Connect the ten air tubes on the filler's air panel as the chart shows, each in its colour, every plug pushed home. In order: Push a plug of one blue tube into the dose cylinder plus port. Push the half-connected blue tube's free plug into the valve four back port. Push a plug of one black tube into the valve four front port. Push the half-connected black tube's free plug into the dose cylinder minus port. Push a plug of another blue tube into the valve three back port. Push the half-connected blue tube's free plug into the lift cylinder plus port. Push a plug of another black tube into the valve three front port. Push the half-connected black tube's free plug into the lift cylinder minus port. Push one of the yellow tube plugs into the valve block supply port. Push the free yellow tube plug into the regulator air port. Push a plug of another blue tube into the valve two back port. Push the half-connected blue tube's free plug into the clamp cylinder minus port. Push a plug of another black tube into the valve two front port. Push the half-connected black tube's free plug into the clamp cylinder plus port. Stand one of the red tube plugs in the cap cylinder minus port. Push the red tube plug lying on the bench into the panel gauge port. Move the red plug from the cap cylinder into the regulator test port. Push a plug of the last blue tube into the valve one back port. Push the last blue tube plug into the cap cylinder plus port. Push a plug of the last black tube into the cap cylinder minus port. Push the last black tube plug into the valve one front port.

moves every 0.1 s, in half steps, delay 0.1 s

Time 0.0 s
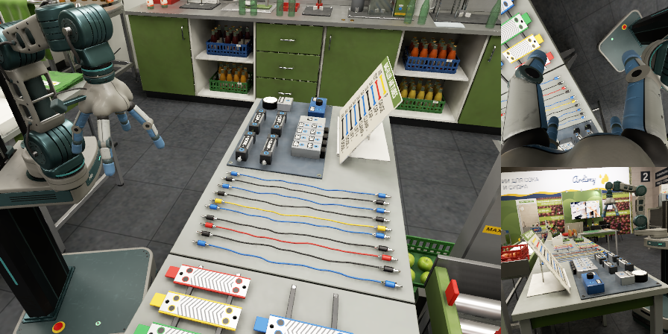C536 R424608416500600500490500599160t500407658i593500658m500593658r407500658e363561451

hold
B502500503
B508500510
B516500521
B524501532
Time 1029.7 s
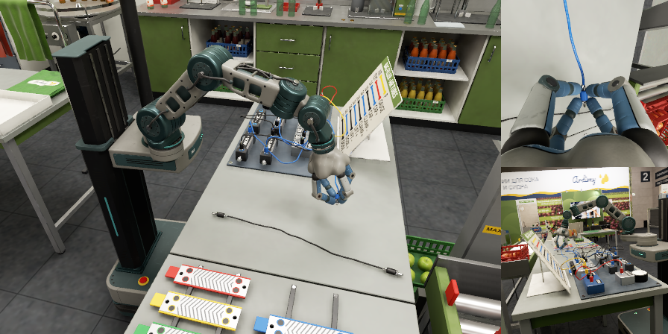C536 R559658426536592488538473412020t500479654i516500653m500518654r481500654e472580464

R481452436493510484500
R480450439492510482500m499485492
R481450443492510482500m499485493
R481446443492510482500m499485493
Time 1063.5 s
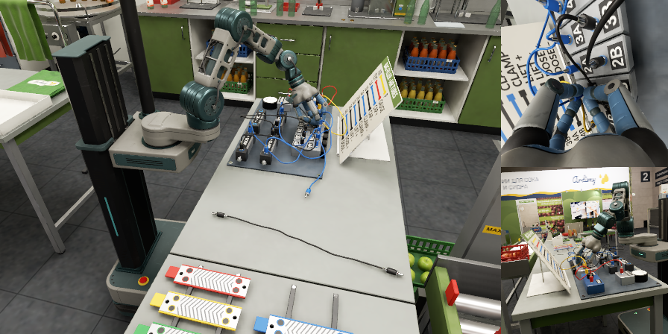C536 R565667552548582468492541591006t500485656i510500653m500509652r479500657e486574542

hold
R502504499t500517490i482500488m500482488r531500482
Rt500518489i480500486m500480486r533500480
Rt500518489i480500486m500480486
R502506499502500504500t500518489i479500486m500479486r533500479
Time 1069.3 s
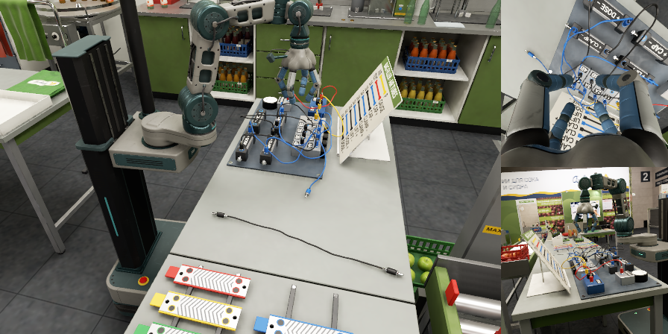C536 R539627520501600494559505581059t500461658i539500658m500539657r461500657e469563508

R490506458510568498500t500504499i494500499m500494499r506500499e477502438
R488506459512568497500t500501500i499500500m500499500r501500500e474500452
R489506461512570497500t500505499i494500499m500494499r506500499e476498465
R490508463511570495500t500499500i500500501m500501500r499500500
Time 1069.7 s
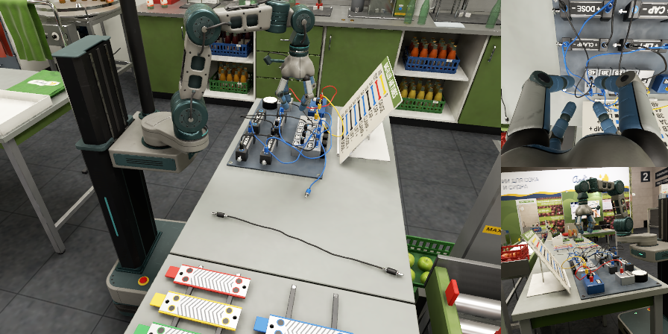C536 R536628512500600500591500542053t500464657i536500657m500536657r464500657e464563499

R491510460510568493500t500504499i494500499m500494499r506500499
R490512463510568493500t500499500i501500500m500501500r499500500
R493512464508570492500t500505499i493500497m500493498r506500498
R493510464507570490500t500501501i500500501m500500501r500500501
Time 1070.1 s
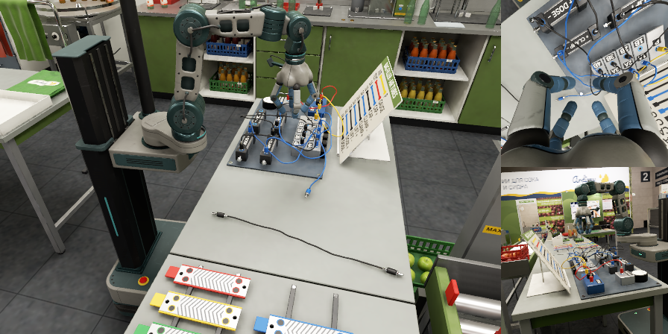C536 R534631504506600505599494491049t500466657i533500657m500533657r467500657e458562495

R492510466507568490500t500505499i491500498m500492498r508500498
R492510466504568489500t500501501i501500502m500500502r500500502
R494512468501568488500t500505499i493500498m500493498r506500498
R495510469500568489500t500500501i502500501m500502501r499500501
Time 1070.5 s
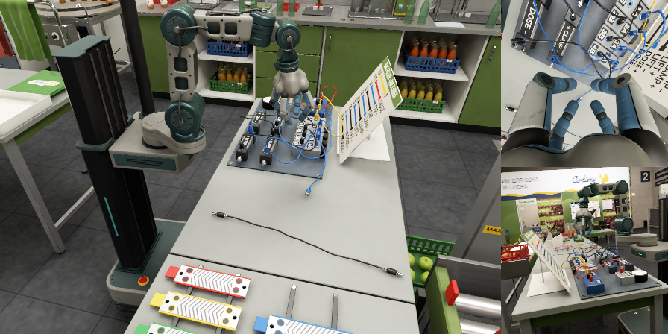C536 R533633496516599503581489443041t500469657i528500657m500529657r471500656e450561495

R496510471499568487500t500503499i495500498m500495498r505500498
R496512471497568488500t500499500i502500501m500502501r497500501
R496512471495568489500t500502499i496500499m500497499r503500499
R497512473492568488500t500500501i502500502m500502502r499500502e497500508
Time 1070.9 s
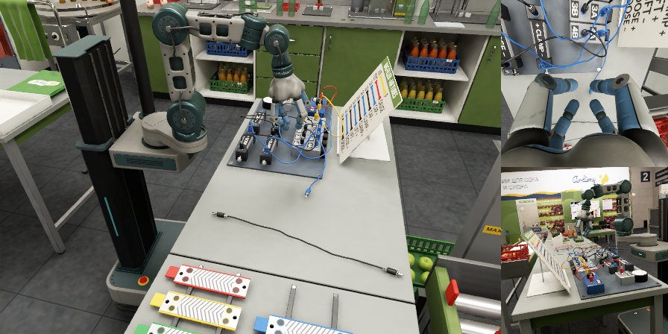C536 R533636489523597492541483411037t500471656i527500656m500527656r472500656e446561497

R498512475491568489500t500504499i494500498m500494498r506500498
R498512475491568489500t500501501i502500501m500501501r500500501
R500514476489568490500t500504499i493500498m500494498r506500498
R500514476486568493500t500498501i503500501m500503501r497500501
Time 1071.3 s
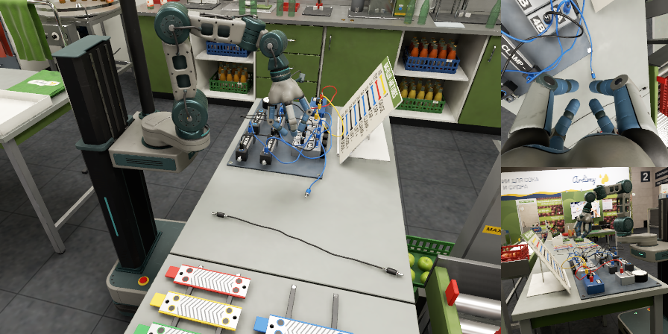C536 R532638483523594475491476403033t500473657i525500656m500525656r475500656e449561500

R503514477485568496500t500499501r498500502
R505516478485568496500m500504502
R504518479481566497500i503500501m500502501
R504520479479566498500
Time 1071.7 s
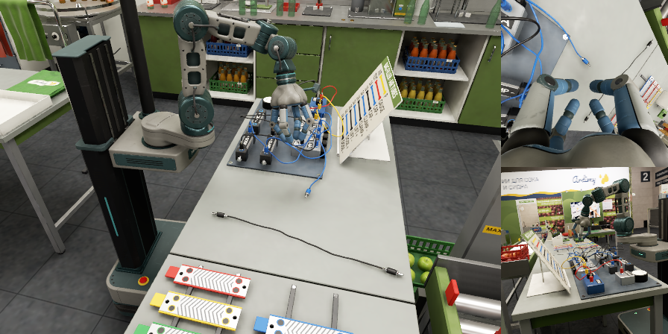C536 R532641477509590457444469423036t500472658i526500657m500527657r473500658e464561508

R507522482478564501500
R509528481476556504500
R509548481466534506500
R509564485460512509500
